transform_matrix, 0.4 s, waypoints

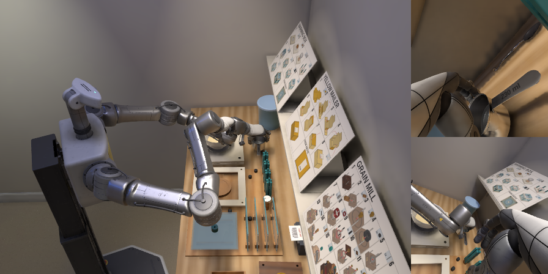R 623 -100 353, 14 10 -98, 80 57 17, 40, tips 14 23 134, 26 79 135, 7 79 135, -11 44 71. L 898 112 76, 22 32 -92, -97 18 -17, 69, tips 11 -7 134, 26 -92 136, 7 -93 135, -12 -46 60. Base. Camera 133 -1331 1432, 24 74 -63, 93 -35 -6
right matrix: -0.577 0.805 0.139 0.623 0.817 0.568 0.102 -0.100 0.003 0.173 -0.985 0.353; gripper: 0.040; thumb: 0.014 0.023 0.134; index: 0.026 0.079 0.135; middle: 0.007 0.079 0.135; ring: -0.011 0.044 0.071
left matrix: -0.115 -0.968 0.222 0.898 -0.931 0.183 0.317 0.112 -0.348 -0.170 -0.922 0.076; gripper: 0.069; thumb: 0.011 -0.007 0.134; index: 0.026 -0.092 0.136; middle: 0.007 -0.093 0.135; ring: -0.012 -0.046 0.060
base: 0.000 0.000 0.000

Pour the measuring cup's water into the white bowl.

right matrix: -0.577 0.805 0.139 0.622 0.817 0.568 0.101 -0.099 0.002 0.172 -0.985 0.352; thumb: 0.014 0.024 0.134; middle: 0.007 0.078 0.135
left matrix: -0.116 -0.969 0.217 0.848 -0.932 0.182 0.314 0.116 -0.344 -0.166 -0.924 0.133; gripper: 0.054; thumb: 0.011 -0.034 0.132; index: 0.024 -0.079 0.135; middle: 0.006 -0.079 0.133
